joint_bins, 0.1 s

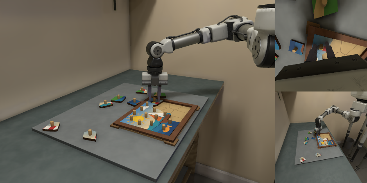R joints 73 96 -101 117 91 -78 -74, 656 -113 41, 0 0 -100, -88 -47 0, 28. Torso joints 630. Base. Camera 294 650 390, 48 -81 -35, -86 -50 -1

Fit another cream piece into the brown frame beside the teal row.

128 129 129 128 129 127 128 65 128 128 128 128
